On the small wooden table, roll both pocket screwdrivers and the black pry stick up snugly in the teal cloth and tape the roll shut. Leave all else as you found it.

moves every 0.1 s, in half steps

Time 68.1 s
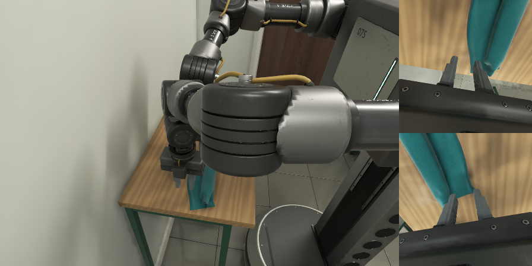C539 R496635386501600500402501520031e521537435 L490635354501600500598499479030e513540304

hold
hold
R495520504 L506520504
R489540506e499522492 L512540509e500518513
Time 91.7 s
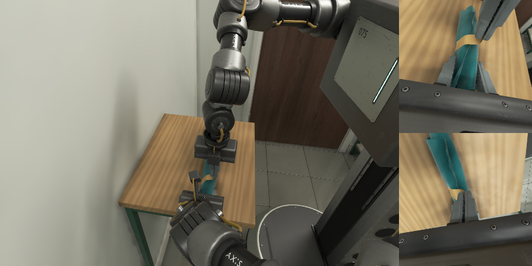C539 R512634364500600500598500479001e524533415 L506643356517557580598500479036e533572258

R514528497 L500500500500500500503
R508518499
hold
L500500500498500501497
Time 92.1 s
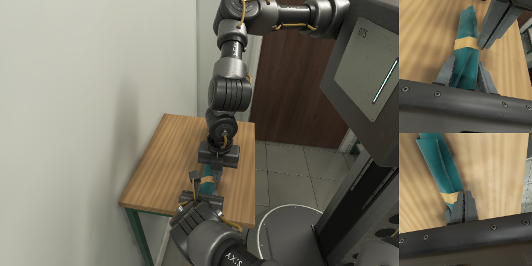C539 R514638363500600500598500479001e524536414 L506643356517557580598500479039e533572258

hold
hold
L501500502500500500496
hold
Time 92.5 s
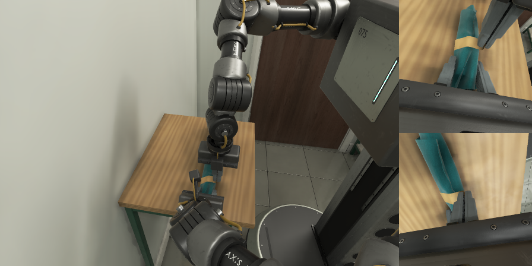C539 R514638363500600500598500479001e524536414 L506643356517558580598500479035e533572259

L500500500500500500503
hold
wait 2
R502498499
R502498499500500500514
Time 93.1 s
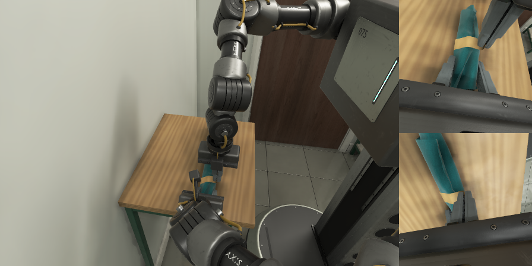C539 R514638363500600500598500479001e524535414 L506643356517558580598500479038e533572259

R498496501500500500511
R492496503500500500519
R489496504
R489500504
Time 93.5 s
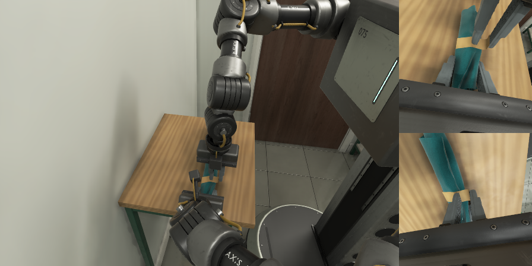C539 R513637363500600500598500479020e524535415 L506643356517558580598500479038e533572259

R492504503
R496510501
R500514500
R500514500
